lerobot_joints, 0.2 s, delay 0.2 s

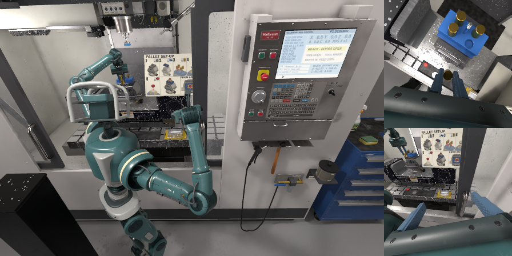R joints 104 77 -43 118 -53 72 -6, 333 -210 1453, 52 76 -39, 85 -50 17, 110. L joints 3 135 12 76 -65 102 60, 356 535 1417, 13 31 -94, 92 -39 0, 21. Torso joints 491. Base. Camera -171 -826 1886, 55 63 -55, 74 -67 -3
{"right_j1.pos": 104.3, "right_j2.pos": 77.1, "right_j3.pos": -42.6, "right_j4.pos": 117.9, "right_j5.pos": -53.4, "right_j6.pos": 72.1, "right_j7.pos": -5.5, "right_grip.pos": 100, "left_j1.pos": 3.5, "left_j2.pos": 134.9, "left_j3.pos": 11.7, "left_j4.pos": 75.8, "left_j5.pos": -65.5, "left_j6.pos": 102.3, "left_j7.pos": 59.5, "left_grip.pos": 19, "t1.pos": 491.5, "forward.pos": 0.0, "left.pos": 0.0, "turn_left.pos": 0.0}

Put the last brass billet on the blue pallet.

{"right_j1.pos": 104.3, "right_j2.pos": 77.2, "right_j3.pos": -42.6, "right_j4.pos": 118.0, "right_j5.pos": -53.3, "right_j6.pos": 72.1, "right_j7.pos": -5.6, "right_grip.pos": 100, "left_j1.pos": -16.6, "left_j2.pos": 140.1, "left_j3.pos": 17.6, "left_j4.pos": 47.2, "left_j5.pos": -64.4, "left_j6.pos": 101.5, "left_j7.pos": 44.8, "left_grip.pos": 0, "t1.pos": 491.6, "forward.pos": 0.0, "left.pos": -0.3, "turn_left.pos": 0.0}
